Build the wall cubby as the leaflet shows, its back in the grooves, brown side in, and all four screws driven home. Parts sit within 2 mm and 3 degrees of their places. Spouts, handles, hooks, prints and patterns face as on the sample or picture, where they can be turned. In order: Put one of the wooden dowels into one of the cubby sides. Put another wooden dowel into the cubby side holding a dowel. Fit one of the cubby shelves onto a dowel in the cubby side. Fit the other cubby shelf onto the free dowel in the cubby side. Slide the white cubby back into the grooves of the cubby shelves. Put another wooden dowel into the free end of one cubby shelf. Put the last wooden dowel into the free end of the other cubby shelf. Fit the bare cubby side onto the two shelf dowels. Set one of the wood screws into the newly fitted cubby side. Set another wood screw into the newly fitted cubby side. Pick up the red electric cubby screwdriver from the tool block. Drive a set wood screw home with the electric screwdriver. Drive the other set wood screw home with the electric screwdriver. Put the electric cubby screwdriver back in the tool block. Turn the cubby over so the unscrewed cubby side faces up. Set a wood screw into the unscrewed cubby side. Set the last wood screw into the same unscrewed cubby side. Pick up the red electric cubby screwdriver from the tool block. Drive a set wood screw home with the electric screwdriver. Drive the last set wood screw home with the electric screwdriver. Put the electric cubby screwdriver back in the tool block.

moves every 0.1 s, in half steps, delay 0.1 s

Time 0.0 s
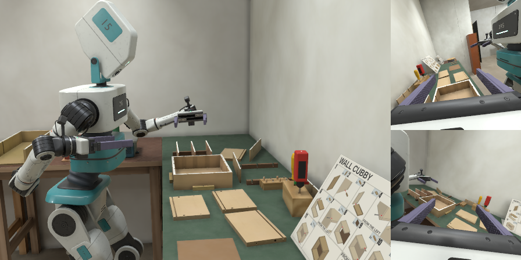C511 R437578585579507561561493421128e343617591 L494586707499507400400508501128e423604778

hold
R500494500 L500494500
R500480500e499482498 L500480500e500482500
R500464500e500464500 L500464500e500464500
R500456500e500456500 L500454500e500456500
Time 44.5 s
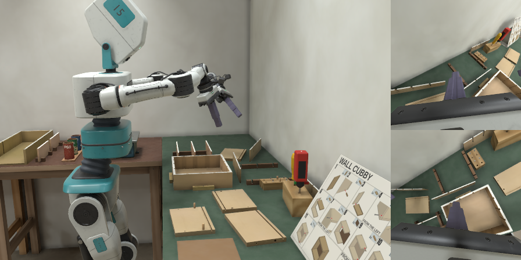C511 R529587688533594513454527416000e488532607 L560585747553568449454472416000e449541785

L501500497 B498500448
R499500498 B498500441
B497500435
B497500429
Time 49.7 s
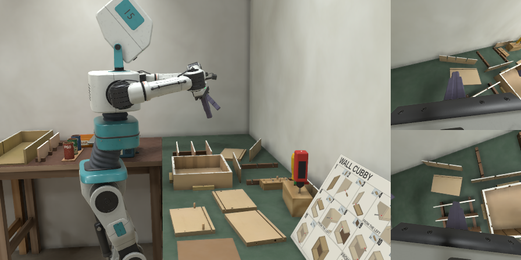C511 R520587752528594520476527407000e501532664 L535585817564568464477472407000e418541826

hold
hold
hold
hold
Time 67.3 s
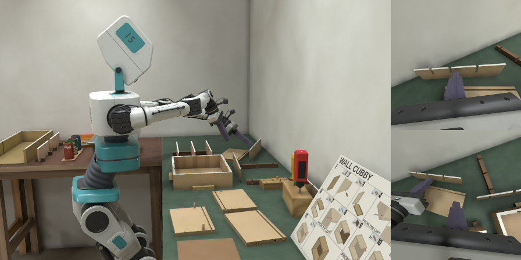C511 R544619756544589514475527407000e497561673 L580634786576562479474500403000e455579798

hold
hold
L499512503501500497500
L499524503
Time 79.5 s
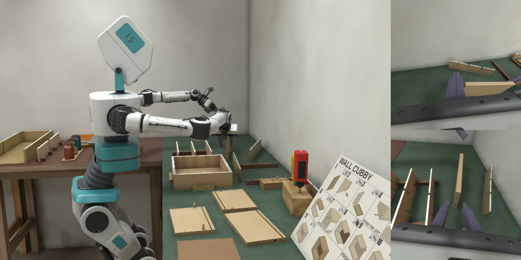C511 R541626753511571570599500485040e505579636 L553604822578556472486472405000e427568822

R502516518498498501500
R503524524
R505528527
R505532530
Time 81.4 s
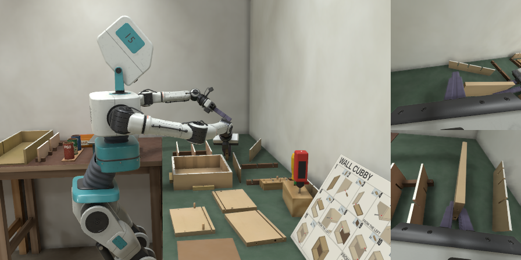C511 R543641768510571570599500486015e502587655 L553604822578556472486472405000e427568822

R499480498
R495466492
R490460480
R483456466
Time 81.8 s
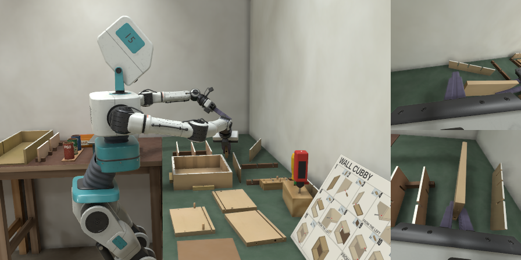C511 R542637766510572569599500486015e502585654 L553604822578556472486472405000e427568822

R477454456
R473458451
R473464451
R478474462
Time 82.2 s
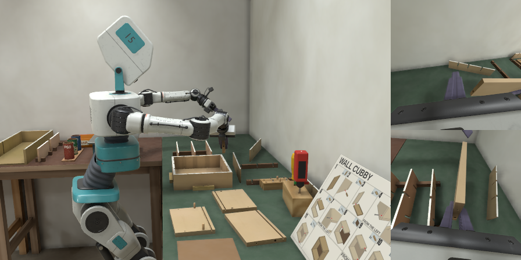C511 R538628757510572569599500486015e505580641 L553604822578556472486472405000e427568822

R487482475
R494490490
hold
hold
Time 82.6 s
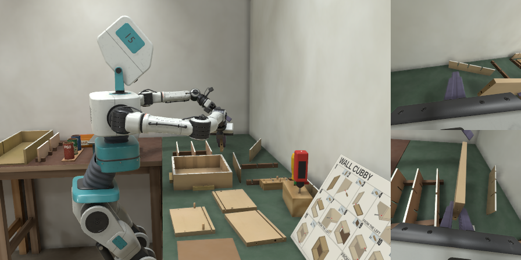C511 R535625752509572569599501486015e505578634 L553604822578556472486472405000e427568822

R500498500503500498500
hold
R500496500e501490497 L500496500
R500484500e501478497 L500484500e498484501
R500468500e500470500 L500470500e498468501
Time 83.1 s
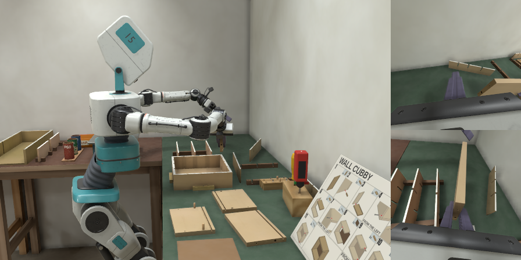C511 R535625752510571569599500486015e505577633 L553604822578556472486472405000e427568822

R500454500e500460500 L499456498e498456501
R500446500e500454500 L499448498e498450501
R500442500e502452499 L500444500e500450500
R500452500e501460497 L500456500e500460500
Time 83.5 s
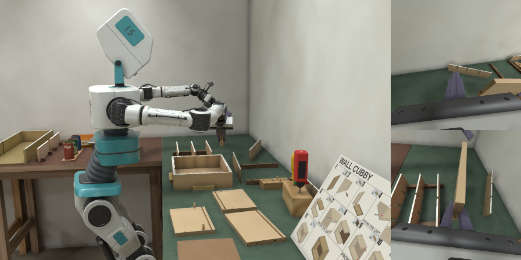C511 R535616752510571569599500486015e505568634 L553594822578556472486473405000e427559822

R499460498e499464498 L500462500e498464501
R500460500e499462498 L500460500e498460501
R500456500e500458500 L500456500e498456501
R500460500e500460500 L500462500e498458501
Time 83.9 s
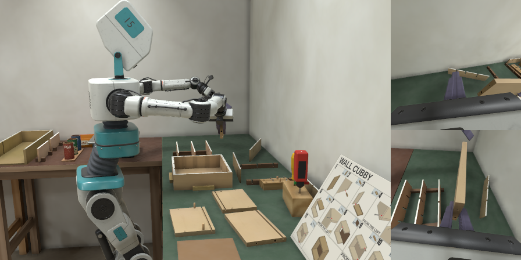C511 R535606752510571569599500486015e505559634 L553585822578556472486473405000e427550822

R500470500e499468498 L500474500e498466501
L500488500e497484499
Le497498499
hold
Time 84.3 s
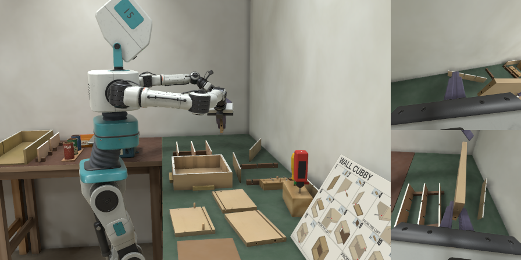C511 R535600752510571570599500486015e505552634 L553579822578556472486473405000e427543822

hold
hold
hold
B493500498
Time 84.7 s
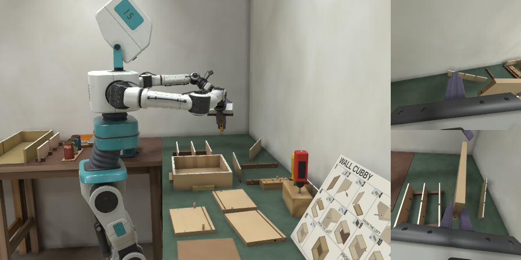C511 R535600752510571569599500486015e505553634 L553579822578556472486472405000e427543822

B481500493
B468500488
B456501483
B447501480
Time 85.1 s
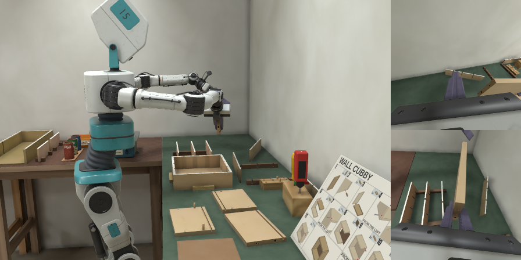C511 R530600747511571569599500484015e497553629 L549579817578556471484472405000e423543819

B441501478
L499496498 B439501478
R499496498 B441501478
L500500500 B446501479
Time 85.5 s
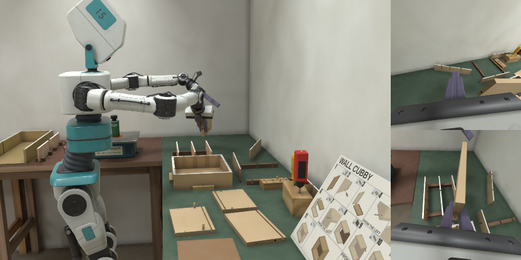C511 R508600732516571568597500478015e468553616 L532579800576556466478472406000e407543811

B454501482
L501502502 B465501487
B478501492
B492500496
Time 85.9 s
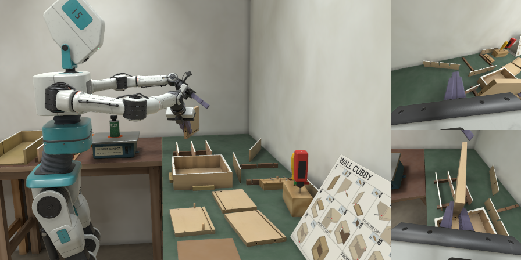C511 R491599720520571568596500473015e444553607 L519578788574556462473473408000e393543805

B500500495
B502500489
B501500479
B500500470
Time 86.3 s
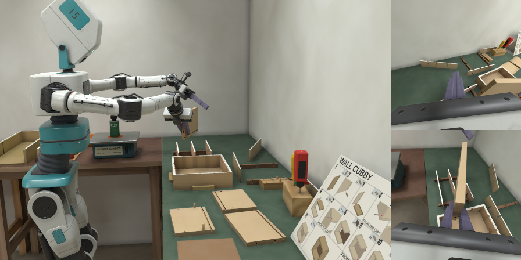C511 R489600717521571567595500470015e440553605 L518579783573556460471472408000e394543803

L500498496 B499500462
L501500497 B499500455
R499498498 B499500448
B500500441
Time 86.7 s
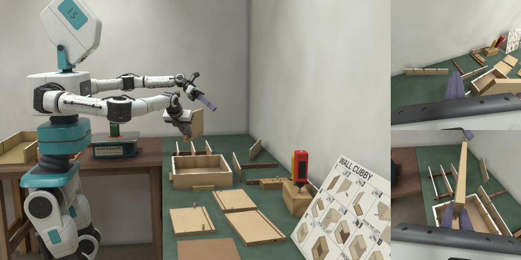C511 R492600700528571564592500460015e431553594 L529579763568556452461472412000e408543797

R501498497 L501500497 B500500435
B500500430
B500500427
L499498498 B500500424
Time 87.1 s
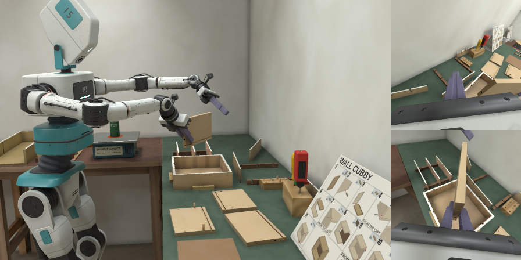C511 R494600670540571557582500443015e413553579 L542579725557556440444472422000e430543782

B500500421
B500500419
R499498498502500499500 B500500419
L500498500499500498500 B500500420
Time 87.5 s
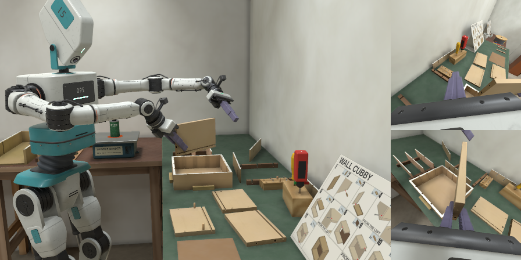C511 R487600635553571546566500425015e387553565 L547579676541556428427472437000e452543759

B500500421
B500500424
B500500427
R499496503 L499500503 B500500431
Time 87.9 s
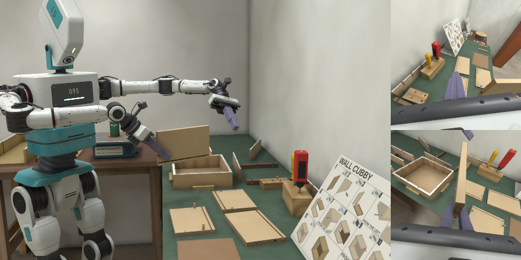C511 R472600601563571532546500411015e358553558 L540579627522555420414473457000e468543730

B500500436
R501498502 B500500443
B500500449
R501498502 B500500456
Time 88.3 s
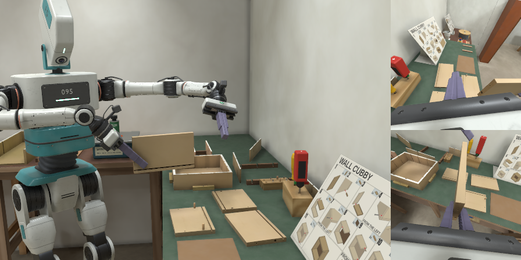C511 R454600578568571519527500404015e334553558 L526579590506555417407473475000e476543705

L502498503 B500500463
B500500472
R501498502 B500500480
L501500502 B500500489
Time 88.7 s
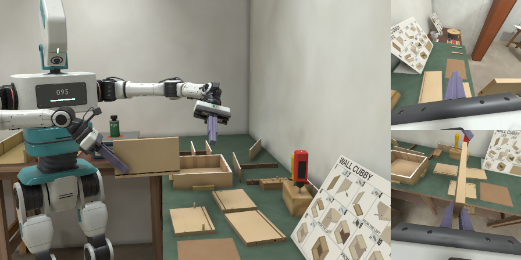C511 R442600566569571511516500401015e320553560 L514579569497555417405473486000e478543690

R504498502 L500500504 B502500497
B509500506
B519500513
B530500520
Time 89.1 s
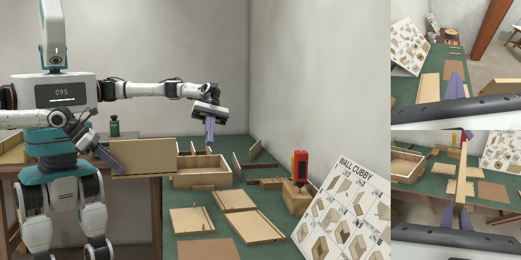C511 R441599564570571510514500401015e319553559 L514578567496555417405473487000e479543687

L502504496 B541501527
L503502501 B550501533
R503498501 B556502537
B561502541
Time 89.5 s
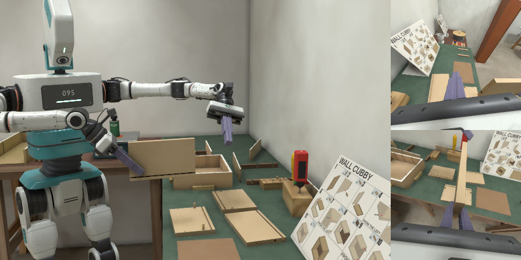C511 R460600558569571516522500402015e339553544 L532578567502555417406473479000e487543684

R501498502501498497500 B564503543
B565503543
B564503543
B561502541
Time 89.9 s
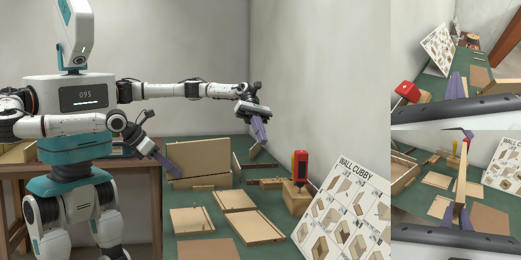C511 R492600552566571525535500407015e373553522 L562579569513555418409473468000e502543680

B556502537
B549502533
B540501527
R498496501 L498498501 B530500521
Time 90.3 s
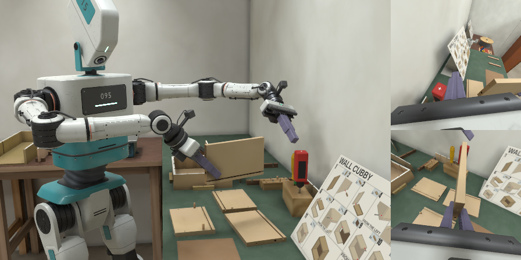C511 R521600549562571533546500411015e406553506 L588579575522555420414473457000e516543679

B520500514
R497494499501502497500 L496496498 B509500506
R497496499
hold
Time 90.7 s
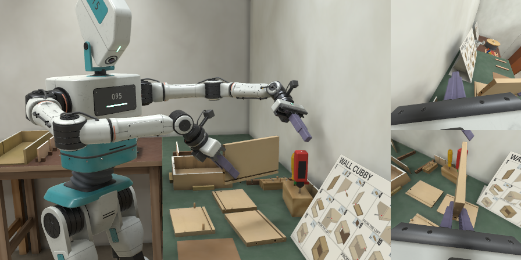C511 R532600550561571535550500413015e419553501 L598579578526555421416472453000e521543678

hold
hold
hold
hold
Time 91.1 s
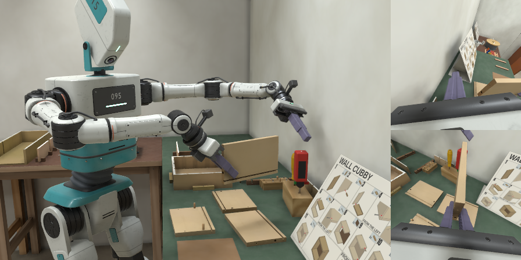C511 R531600549561571535549500413015e419553501 L598579578526555421416473453000e521543678

R494496499491492494500
R490494499479482490500
R487490499470476486500
R486488497464472485500
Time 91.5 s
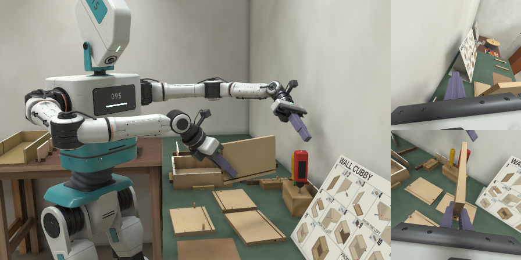C511 R530599549562571533555492417015e418552501 L598579578526555421416473453000e521543678

R485486498460468482500
R485488498459466484500
R486488497459468484500
R487488499459468484500 L494500499500500500540
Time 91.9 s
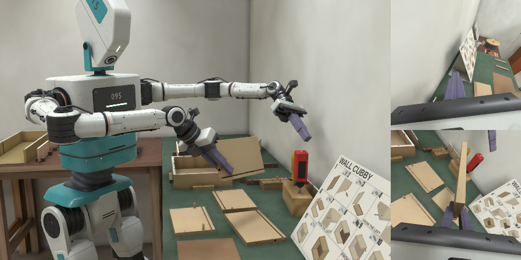C511 R527597549563573526570462439015e416548499 L598579578526555421416473453000e521543678

R486488500458466486500 L473496495502504496500
R486488497458466486500 L450494492504506491500
R486488497458466486500 L426496488504510488500
R486488497459466488500 L408504485504514488500
